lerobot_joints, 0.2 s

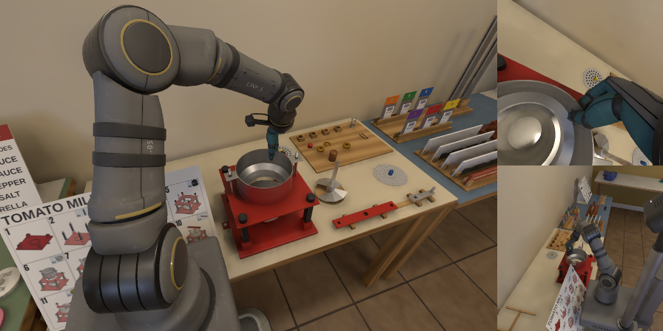R joints 15 31 -44 103 47 49 -63, 359 -307 965, -29 16 -94, 90 -30 -32, 0, tips 15 35 104, 16 45 102, 2 43 103. Torso joints 590. Base. Camera -119 -112 1409, 71 -18 -68, -30 -95 -6
{"j1.pos": 15.0, "j2.pos": 31.3, "j3.pos": -44.3, "j4.pos": 102.8, "j5.pos": 47.2, "j6.pos": 49.3, "j7.pos": -62.9, "grip.pos": 0, "thumb_x.pos": 14.8, "thumb_y.pos": 34.6, "thumb_z.pos": 104.2, "index_x.pos": 15.7, "index_y.pos": 45.0, "index_z.pos": 102.4, "middle_x.pos": 1.7, "middle_y.pos": 42.7, "middle_z.pos": 103.1, "t1.pos": 589.8, "forward.pos": 0.0, "left.pos": 0.0, "turn_left.pos": 0.0}

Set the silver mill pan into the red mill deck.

{"j1.pos": 15.2, "j2.pos": 31.4, "j3.pos": -44.2, "j4.pos": 103.0, "j5.pos": 47.5, "j6.pos": 49.1, "j7.pos": -63.1, "grip.pos": 0, "thumb_x.pos": 14.7, "thumb_y.pos": 32.9, "thumb_z.pos": 104.4, "index_x.pos": 15.3, "index_y.pos": 46.7, "index_z.pos": 102.5, "middle_x.pos": 1.3, "middle_y.pos": 44.4, "middle_z.pos": 103.1, "t1.pos": 589.9, "forward.pos": 0.0, "left.pos": 0.0, "turn_left.pos": 0.0}
